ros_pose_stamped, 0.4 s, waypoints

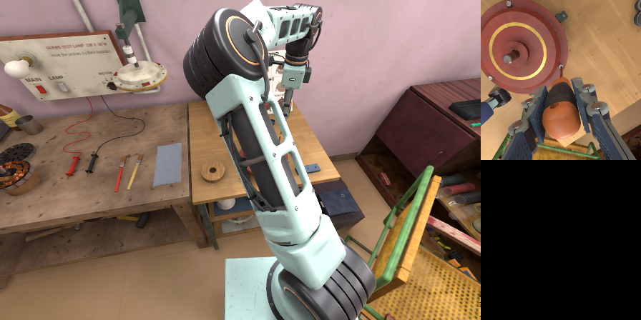R 560 -48 230, -1 0 -100, 97 -26 0, 31. Base. Camera -4 132 669, 62 -2 -78, -4 -100 0
pose: {position: {x: 0.5598, y: -0.0485, z: 0.2296}, orientation: {x: 0.794, y: 0.608, z: -0.003, w: 0.000}}
gripper: {position: 0.0312}
base: {forward: 0.0000, left: 0.0000, turn_left: 0.000}

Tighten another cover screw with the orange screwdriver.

pose: {position: {x: 0.5579, y: -0.0493, z: 0.2299}, orientation: {x: 0.421, y: 0.907, z: -0.002, w: -0.002}}
gripper: {position: 0.0012}
base: {forward: -0.0001, left: 0.0000, turn_left: 0.000}
